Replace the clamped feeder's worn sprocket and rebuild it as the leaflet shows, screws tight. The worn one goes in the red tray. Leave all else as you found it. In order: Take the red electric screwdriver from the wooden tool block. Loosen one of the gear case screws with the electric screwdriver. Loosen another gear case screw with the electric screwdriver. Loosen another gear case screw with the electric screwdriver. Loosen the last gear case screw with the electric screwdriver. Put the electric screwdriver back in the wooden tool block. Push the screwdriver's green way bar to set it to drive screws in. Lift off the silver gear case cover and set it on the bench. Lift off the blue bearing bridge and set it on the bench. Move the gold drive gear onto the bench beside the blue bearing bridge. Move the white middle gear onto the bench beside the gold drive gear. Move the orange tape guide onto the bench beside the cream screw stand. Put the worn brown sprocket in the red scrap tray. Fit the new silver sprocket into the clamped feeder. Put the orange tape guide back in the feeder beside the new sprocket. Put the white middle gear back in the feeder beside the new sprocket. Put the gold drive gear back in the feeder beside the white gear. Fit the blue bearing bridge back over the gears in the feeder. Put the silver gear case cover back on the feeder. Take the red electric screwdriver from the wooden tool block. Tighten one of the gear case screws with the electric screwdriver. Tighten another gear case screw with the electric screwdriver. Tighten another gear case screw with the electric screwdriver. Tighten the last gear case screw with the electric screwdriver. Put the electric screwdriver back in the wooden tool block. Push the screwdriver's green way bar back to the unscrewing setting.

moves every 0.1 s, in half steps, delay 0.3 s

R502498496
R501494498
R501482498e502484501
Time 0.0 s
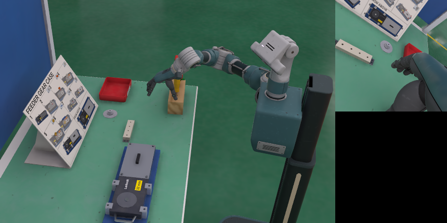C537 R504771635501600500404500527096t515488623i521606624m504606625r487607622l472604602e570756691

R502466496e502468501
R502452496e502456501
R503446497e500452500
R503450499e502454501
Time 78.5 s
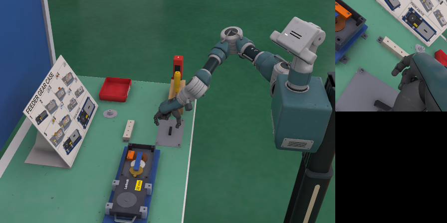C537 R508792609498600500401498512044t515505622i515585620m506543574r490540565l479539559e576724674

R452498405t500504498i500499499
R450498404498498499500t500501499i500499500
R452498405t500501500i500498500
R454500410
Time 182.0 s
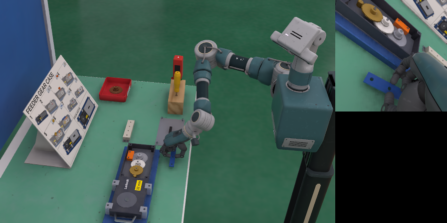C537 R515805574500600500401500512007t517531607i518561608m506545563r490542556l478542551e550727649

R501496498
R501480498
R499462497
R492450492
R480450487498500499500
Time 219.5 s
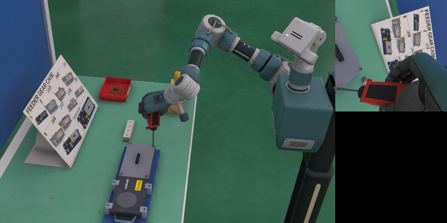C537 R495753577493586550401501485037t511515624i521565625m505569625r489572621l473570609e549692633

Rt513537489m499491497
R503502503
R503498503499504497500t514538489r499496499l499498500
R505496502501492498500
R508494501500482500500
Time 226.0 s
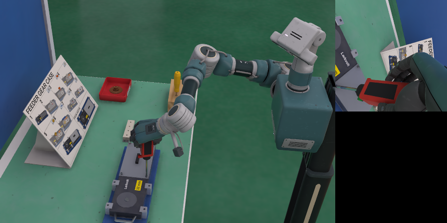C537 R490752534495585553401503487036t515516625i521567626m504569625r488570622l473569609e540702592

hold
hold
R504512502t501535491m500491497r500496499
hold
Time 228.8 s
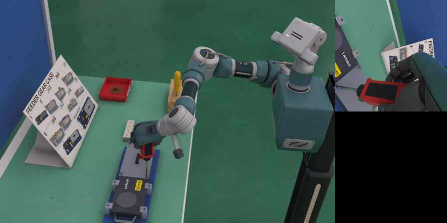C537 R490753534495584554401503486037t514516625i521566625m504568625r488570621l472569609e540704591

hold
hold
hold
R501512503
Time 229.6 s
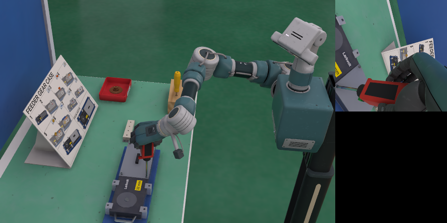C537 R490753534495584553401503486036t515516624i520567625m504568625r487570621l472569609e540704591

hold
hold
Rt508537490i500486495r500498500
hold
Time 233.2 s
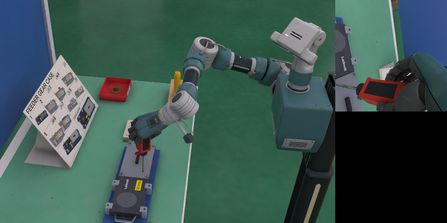C537 R486747536481585550409503459036t517517625i522568625m504569625r487570621l473568609e540700603

R455498513499524502500t496533490
R472500510501516503500
R485502504501508503500
R495502502
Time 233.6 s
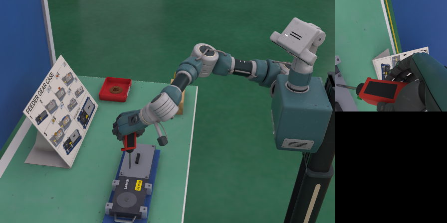C537 R473747539492585553402503480036t517517625i522568625m504569625r487570621l473569609e540702594

R502500501
hold
hold
R494500493e497518486
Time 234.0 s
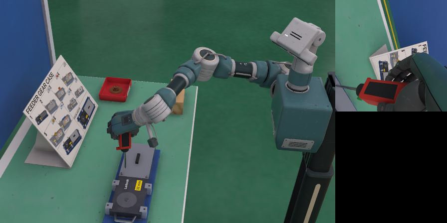C537 R470748540495584553401503486036t516517624i522567625m504569625r487570621l473569609e540703590

R487504485e498530475
R487508485e499526473
R491506490e501516478
R498504495500500500500e501512487
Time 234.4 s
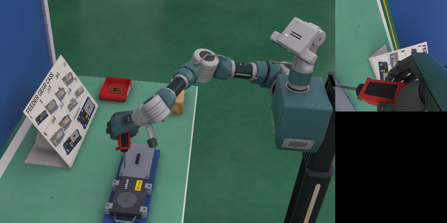C537 R469748540495584553401503486036t516517624i522567625m504569625r487570621l473569609e540705589

R503502499
hold
hold
R503498499
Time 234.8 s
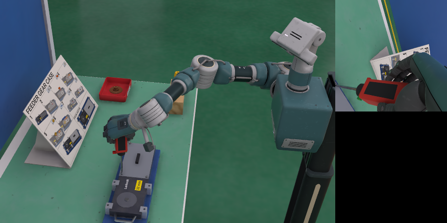C537 R467750538495584553401503486036t516517624i522567625m504569625r487570621l473569609e540709585

hold
hold
R504502502
R504506502
R502508501
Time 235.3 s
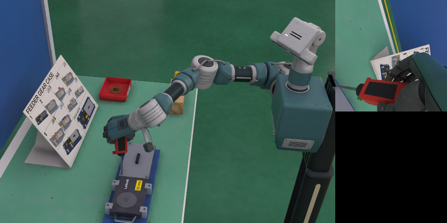C537 R467750537495584553401503486036t516517624i522567625m504569625r487570621l473569609e540709585

R503508499
R504508500
R504510500
R502510501
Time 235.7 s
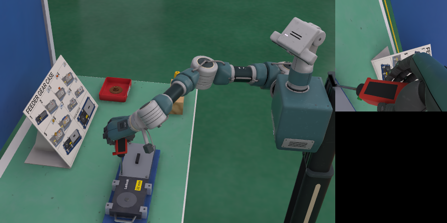C537 R467752538495584553401503486036t516517624i522567625m504569625r487570621l473569609e539710585

hold
hold
Ri499483495r501497500l502498499
hold
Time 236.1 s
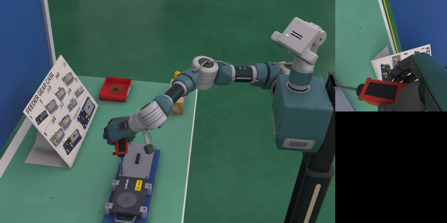C537 R467752538494584553401502486036t514516624i522567625m504568625r487570621l473569609e539710585

R504510500
hold
hold
R502510501
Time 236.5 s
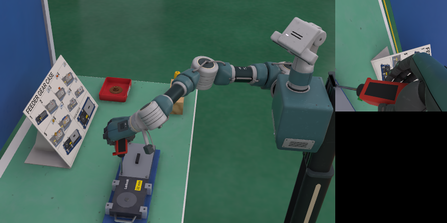C537 R467752538494584554401502486036t514516624i521567625m504568625r488570621l473569609e539710585

hold
hold
Rt500535491l502498500
hold
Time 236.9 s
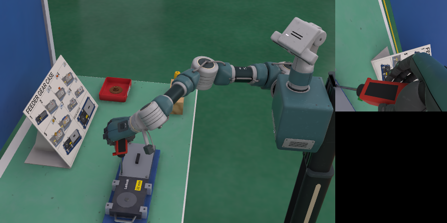C537 R467752537494584553401502486036t514516624i521567625m504568625r488570621l473570609e539710585

hold
R504510502
Rt501535490i499484495m500491497l501499500
R504510502
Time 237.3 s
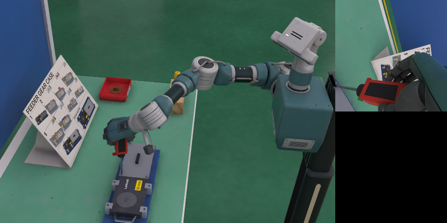C537 R467752537494584553401502486037t514516624i521566625m504568625r488570621l474570609e539710585

hold
hold
R504510500t502535490
hold
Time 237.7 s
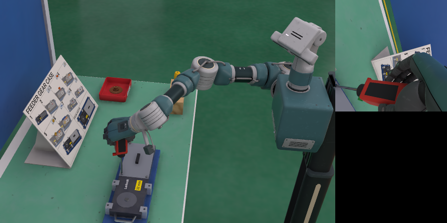C537 R467753538494584553401502486037t514516624i521566625m504568625r488570621l473570609e539710585

hold
hold
R502510501
Rt503535490l500499500
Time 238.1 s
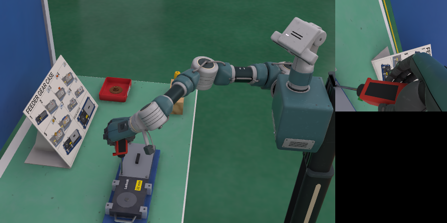C537 R467753537494584553401502486036t514516624i521567625m504568625r488570621l474570609e539710585

hold
R504510500
hold
Rr500496499l500498500
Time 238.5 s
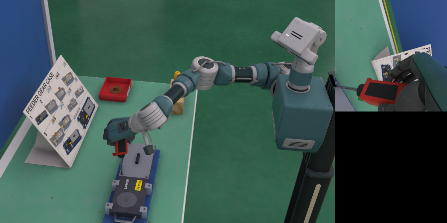C537 R467753538494584553401502486036t514516624i521567625m504568625r488570621l473570609e539710585

hold
hold
hold
R502510501t503535490l501497499
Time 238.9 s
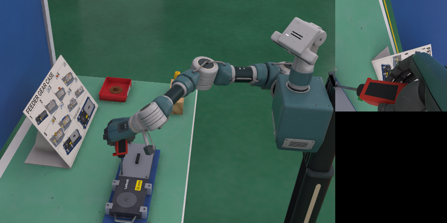C537 R467753537495584554401502486036t514516624i521567625m504568625r488570621l473569609e539710585

hold
hold
R504510502
hold
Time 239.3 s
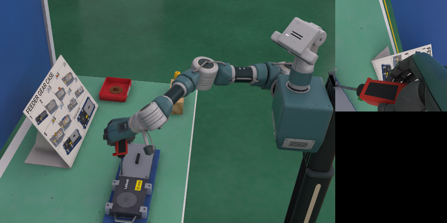C537 R467753537495584554401502486036t515516624i521567625m504568625r488569621l473569609e539710585

hold
hold
R502510501
hold
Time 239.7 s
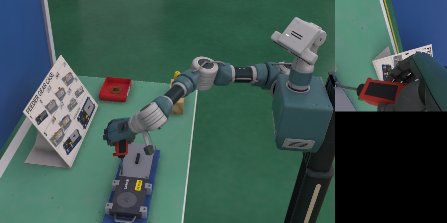C537 R467753537495584553401503486037t515516624i521567625m504568625r488569621l473569609e539711585

hold
hold
Rt506536490i499486496r501497499l500498500
hold
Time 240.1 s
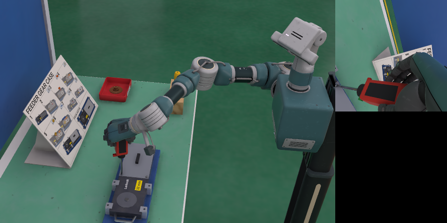C537 R467753537494584553401503485037t513515624i521566625m504568625r488570621l473569609e539711585

Rt509538490i499488497m500493498r500498500
hold
Rt511538490
hold
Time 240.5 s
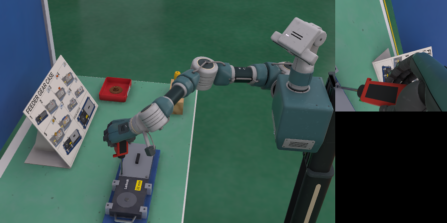C537 R467754537493584554401502484037t511514624i521564625m504568624r489570621l473570609e539711585

hold
R502502505
R504496506499504497500t512537490l499497500
R507494505501492498500
R507494505500480500500
R507492503500480500500
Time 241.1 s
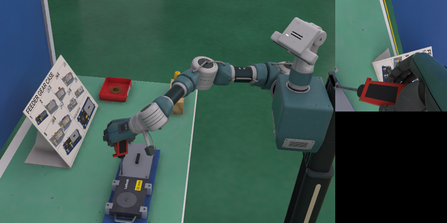C537 R467754537493584553401502484037t512514624i520565625m504568624r488571621l473570609e539711586

R507490503500484500500i500484495r500497499l500497500
R504490500500488500500
R504490500500492500500t503534490i499481494m500490497r500497499l501497500
R505490498499494502500
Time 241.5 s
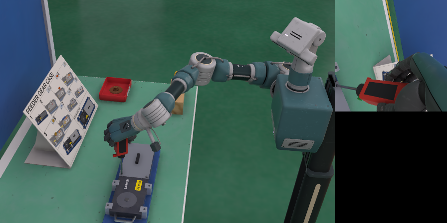C537 R467753538487584552404503471037t517516625i521567626m504569625r488570621l472569609e538709592

R505490498499492502500t500533491l501497499
R504490500501492503500
R504492500501492503500
R505500498500492500500t498533490r500499500l502499500
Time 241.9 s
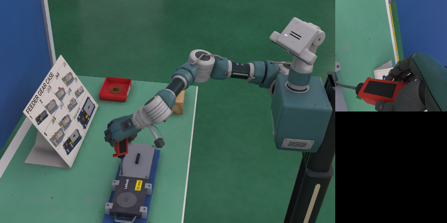C537 R468753538483585551407504463036t520517625i521568626m504569625r488569621l472567609e538709596

R503500499500492500500
R504498500500490500500t497533490
R504498500500490500500
Rt496533490
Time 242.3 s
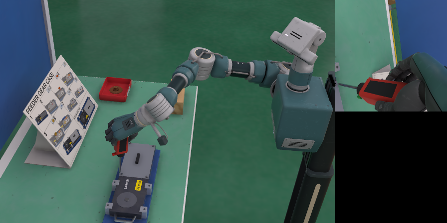C537 R468751538479584549410503457036t520517625i520568626m504568625r488568620l472566609e538708598

R504498500
hold
Rt496533490
R503496499
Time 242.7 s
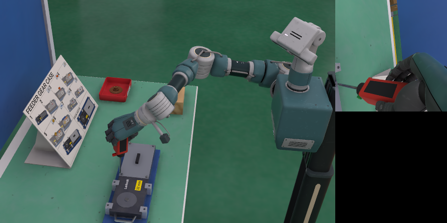C537 R468751538476585548412503452036t519517625i520568626m504568625r488569621l473566609e538708601

R503490499
R503482499t495533490l502499499
R505476504
R505476513500504500500
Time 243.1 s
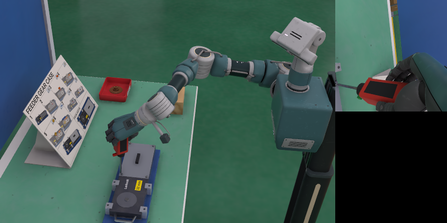C537 R468751538477585548412503452036t518517625i520568626m504568625r488569621l473567609e538708601

R506484535500512500500
R507494558502518501500m501490496l502499500
R511498579502524501500e501504548
R514498589501526498500
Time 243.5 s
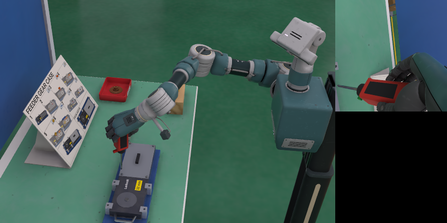C537 R468747539477585548412503453036t517517625i520568626m504569625r488569621l473568608e538706602

R515498591501528498500
R513498586503528499500
R512498568503522499500t496533491l501499500
R509498550502516501500
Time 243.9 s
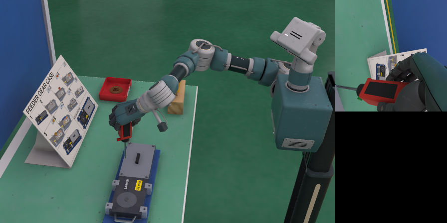C537 R470747555485584552405503468036t516517624i520568626m504569625r488570621l474569609e539706612

R507500529502510501500
R504502515
R503502503501502498500
hold
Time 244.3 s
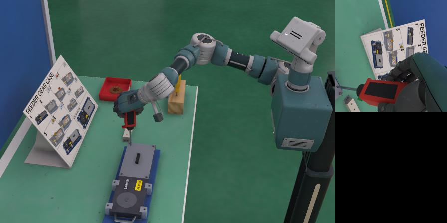C537 R473747571494584554401503484036t515517625i520568626m504569625r488570621l473570609e541705621

hold
Rt499534490i500482494l501498500
hold
hold
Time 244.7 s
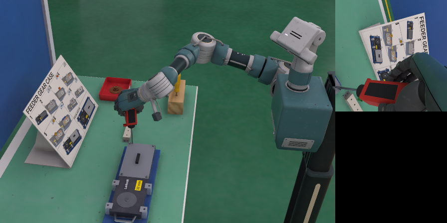C537 R473748573496584554401504487037t514516625i520567626m504569625r488570621l473570609e541705623

hold
R502498495
hold
Rt500534490l500498500
hold
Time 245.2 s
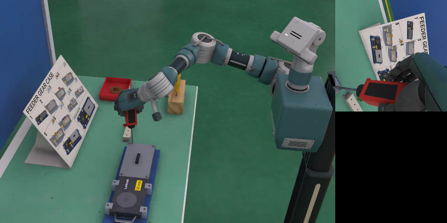C537 R473748573496584554401504487036t514516625i521567626m504569625r488570621l473570609e541705623

hold
R501500512501500503500
R498502525502500505500
R497504531502500505500
R498504525500500504500
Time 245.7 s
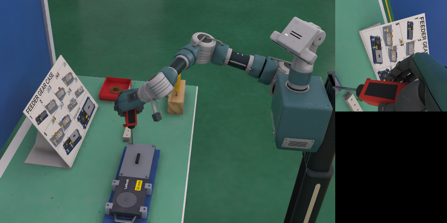C537 R473748573496584554401504487036t514516625i521567626m504569625r488570621l473570609e541705622

R501504513
R501506503t501534490r500498500l501497499
hold
hold
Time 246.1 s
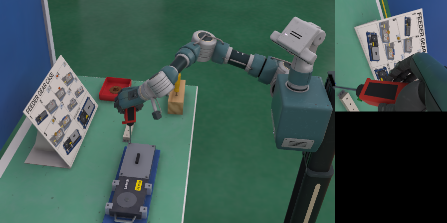C537 R472749579493583555401501487036t514516625i521567626m504569625r488570621l473570609e542706628

R503496497
hold
hold
R505498498
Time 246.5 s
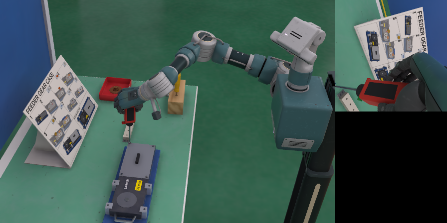C537 R472750580493583555401501487036t515517625i521567626m504569625r488570621l473570609e542706628

R506500496
R506502496
R503504497
R503506499
R501508498
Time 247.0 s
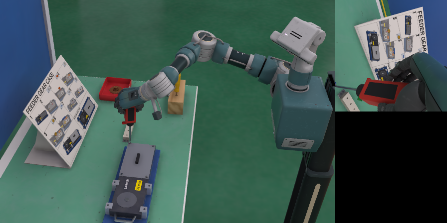C537 R472751580493583555401500487036t515517625i521567626m504569625r488570621l473570609e542706629

R502508496
R503510497
R503510499
hold
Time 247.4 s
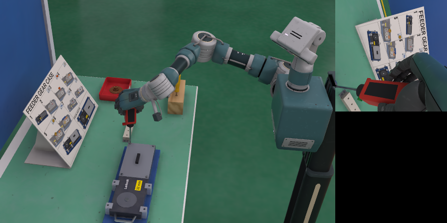C537 R473752580493583555401500487036t515517625i521567626m504569625r488570621l473570609e542707629

hold
hold
R503510499t502534490m500490496r500497500
hold
